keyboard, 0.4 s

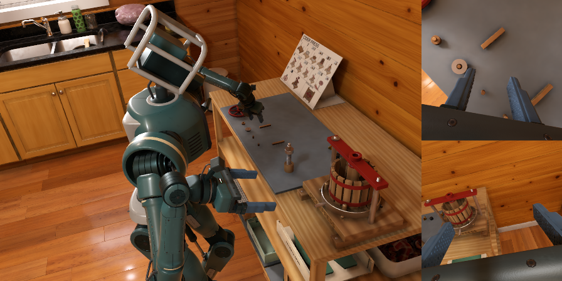R 57 608 683, 92 31 24, 25 0 -97, 110. L 121 940 1559, 27 90 35, 79 0 -61, 46. Base. Camera 1047, -6 55 83, 99 10 0

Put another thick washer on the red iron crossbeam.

L> a41 f14 w28 q5
